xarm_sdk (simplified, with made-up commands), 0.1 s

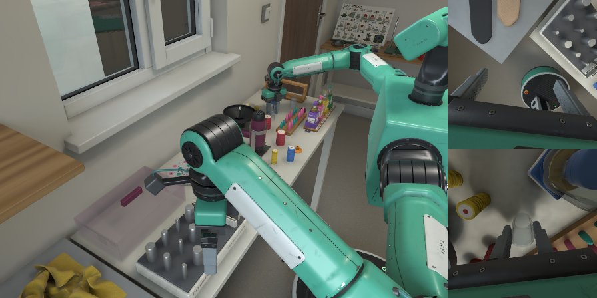R 561 -480 39, 0 1 -100, -66 -75 -1, 35. L 420 555 315, 1 2 -100, 35 -94 -1, 110. Base. Camera 253 912 783, 31 -77 -56, -93 -37 0
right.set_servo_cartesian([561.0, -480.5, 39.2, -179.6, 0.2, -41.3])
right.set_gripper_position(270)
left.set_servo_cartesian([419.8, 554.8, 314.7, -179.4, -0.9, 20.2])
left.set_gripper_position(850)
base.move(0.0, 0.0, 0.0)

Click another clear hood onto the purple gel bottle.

right.set_servo_cartesian([560.9, -480.6, 51.3, -179.6, 0.2, -41.3])
right.set_gripper_position(195)
left.set_servo_cartesian([419.6, 554.8, 314.8, -179.5, -0.9, 20.2])
